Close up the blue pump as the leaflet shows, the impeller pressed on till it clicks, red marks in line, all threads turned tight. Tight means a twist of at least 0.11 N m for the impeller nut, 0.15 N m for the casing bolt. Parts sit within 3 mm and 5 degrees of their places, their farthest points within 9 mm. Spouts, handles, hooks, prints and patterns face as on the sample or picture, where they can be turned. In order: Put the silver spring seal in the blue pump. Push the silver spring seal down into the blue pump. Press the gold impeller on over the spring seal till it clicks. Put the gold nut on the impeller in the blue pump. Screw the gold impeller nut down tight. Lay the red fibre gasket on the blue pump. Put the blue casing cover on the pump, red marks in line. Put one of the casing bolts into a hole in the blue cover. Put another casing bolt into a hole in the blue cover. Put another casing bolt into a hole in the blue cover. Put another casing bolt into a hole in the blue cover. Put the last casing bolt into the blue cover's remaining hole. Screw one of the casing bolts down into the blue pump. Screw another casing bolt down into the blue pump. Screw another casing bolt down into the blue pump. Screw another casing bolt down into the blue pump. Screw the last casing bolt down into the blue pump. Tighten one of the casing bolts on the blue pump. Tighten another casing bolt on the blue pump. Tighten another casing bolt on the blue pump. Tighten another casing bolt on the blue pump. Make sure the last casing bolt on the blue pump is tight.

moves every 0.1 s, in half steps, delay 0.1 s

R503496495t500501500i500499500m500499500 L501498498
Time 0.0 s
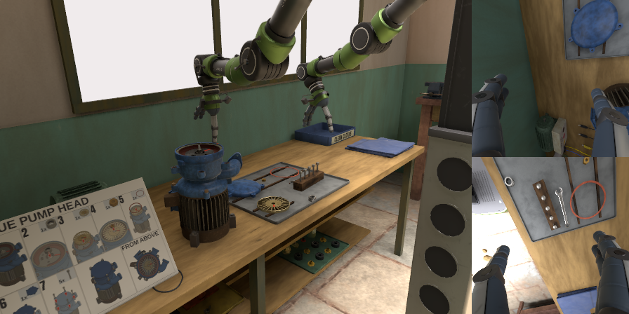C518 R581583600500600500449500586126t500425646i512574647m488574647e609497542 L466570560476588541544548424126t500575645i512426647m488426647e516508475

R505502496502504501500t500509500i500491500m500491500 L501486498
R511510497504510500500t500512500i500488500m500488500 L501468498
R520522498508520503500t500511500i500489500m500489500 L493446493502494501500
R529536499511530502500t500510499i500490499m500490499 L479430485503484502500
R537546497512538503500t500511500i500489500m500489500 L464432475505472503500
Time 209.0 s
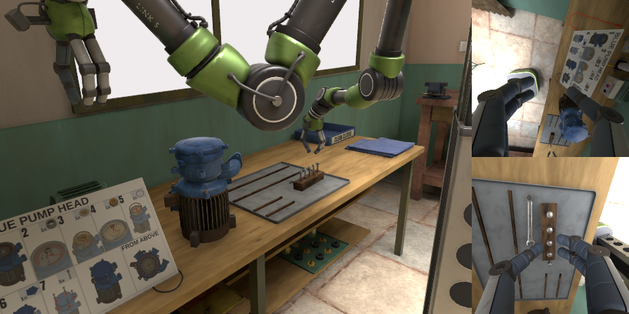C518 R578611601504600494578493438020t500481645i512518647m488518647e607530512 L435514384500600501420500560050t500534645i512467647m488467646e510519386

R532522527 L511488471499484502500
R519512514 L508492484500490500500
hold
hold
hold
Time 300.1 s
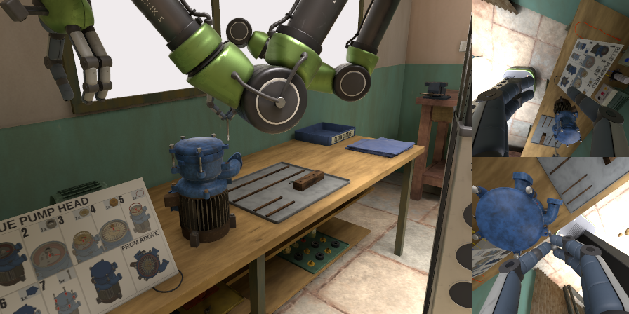C518 R486547499508600502597492521000t500493645i512508647m488511646e577526495 L436513380500600500416500554050t500534645i512467647m488467646e510519385

R498498496
hold
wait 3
R503498502
R505498503
Ri500491496m500491496
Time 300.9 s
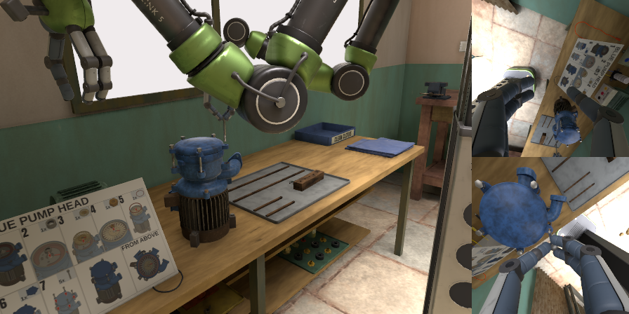C518 R485547498507600502597492521000t500493645i512508647m488511646e577526495 L436513380500600501416500554050t500534645i512467647m488467646e510519384

hold
hold
hold
R503500499
R503504499
hold
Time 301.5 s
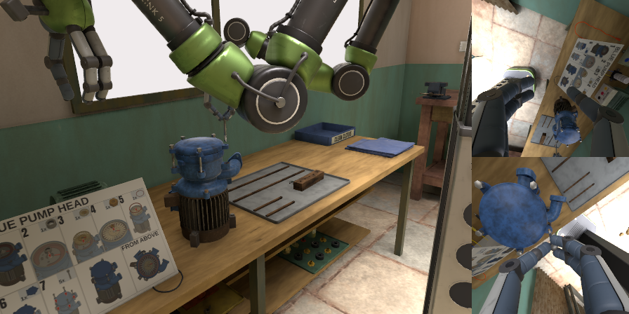C518 R485548498507600502597492521000t500493645i512508646m488511646e577526495 L436513380500600501416500554050t500534645i512467647m488467646e510519385

R503506502498500499500
R503506502
R503506502
hold
hold
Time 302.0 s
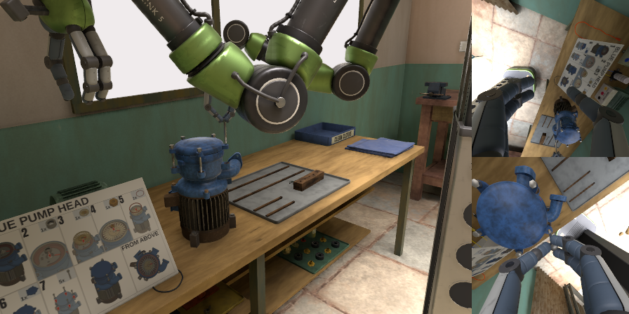C518 R485549498508600501597492521000t500493645i512508646m488511646e577526495 L436513380500600501416500554050t500534645i512467647m488467646e510519385

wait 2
R502502501
R502508501
R502510501
R504510500
R504508500
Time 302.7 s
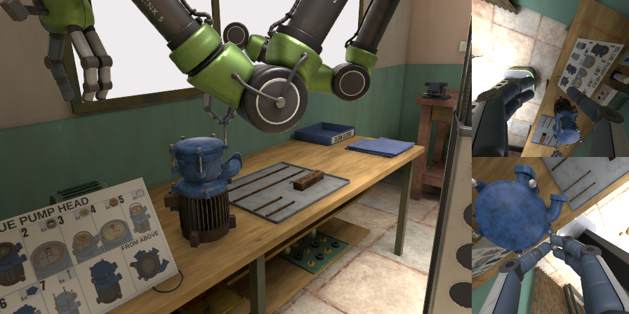C518 R485551498508600501597492521000t500493645i512508646m488511646e577526495 L436513380500600501416500554050t500534645i512467647m488467646e510519385

R504508500
R503506499
hold
hold
R503500502
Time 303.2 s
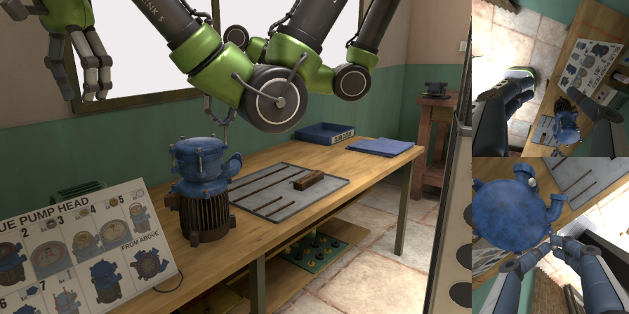C518 R485552498508600501597492521000t500493645i512508646m488511646e578527495 L436513380500600501416500554050t500534645i512467647m488467646e510519384

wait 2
R504514500t500508497m500490496
R504532500
R504550500
R503556502
R503550502
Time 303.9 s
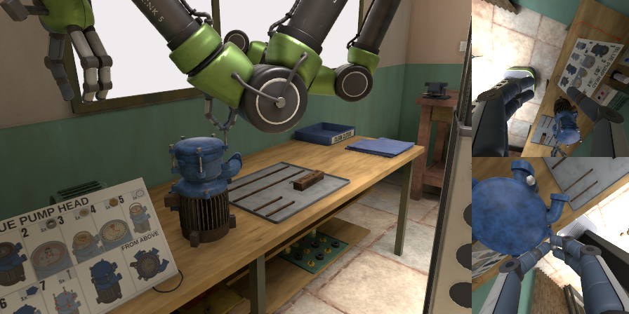C518 R485558498508600501597492521000t500492646i512508646m488510646e580527495 L436513380500600501416500554050t500534645i512467647m488467646e510519385

R503540502
hold
hold
R503502499
hold
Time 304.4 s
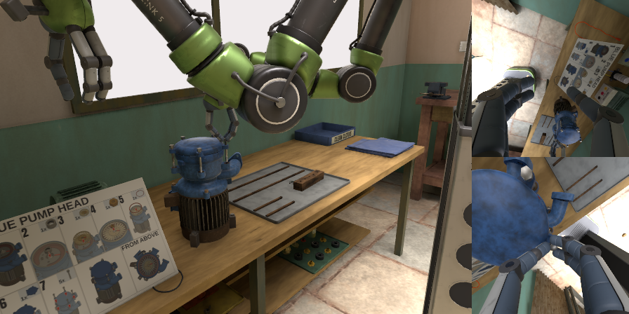C518 R485564498508600501597492521000t500492646i512508646m488510646e582528495 L436513380500600501416500554050t500534645i512467647m488467646e510519384

hold
hold
R503500502
R503502502501500503500
hold
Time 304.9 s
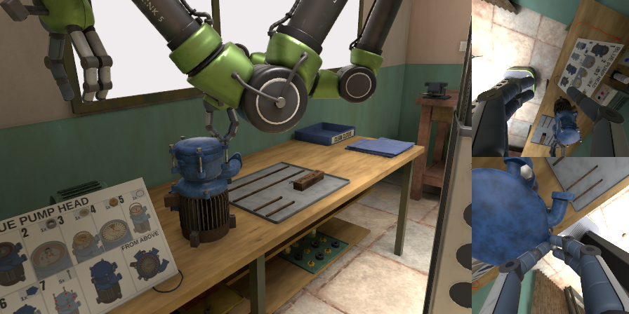C518 R485564498508600501597492521000t500492646i512508646m488510646e582528495 L436513380500600501416500554050t500534645i512467647m488467646e510519385

R504502500
hold
R504500500499500502500
hold
hold
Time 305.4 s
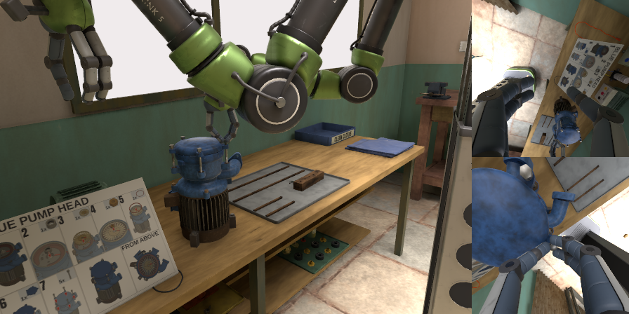C518 R485565498507600501597493521000t500492646i512508646m488510646e583528495 L436513380500600501416500554050t500534645i512467647m488467646e510519385

hold
R502500501
R502502501
hold
R503502502
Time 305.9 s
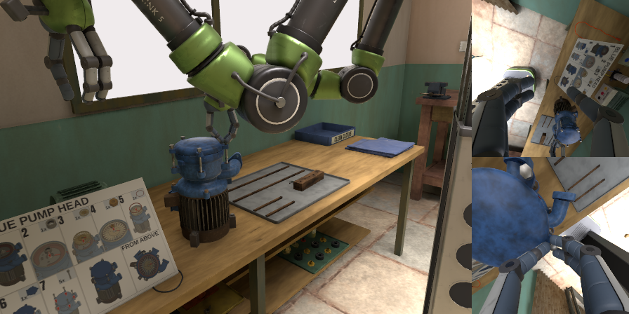C518 R485565498506600501597494521000t500492646i512508646m488510646e583528495 L436513380500600501416500554050t500534645i512467647m488467646e510519385

R504502500
hold
hold
Rt500505498i500496498m500496498
Rt500499500i500499500m500499500
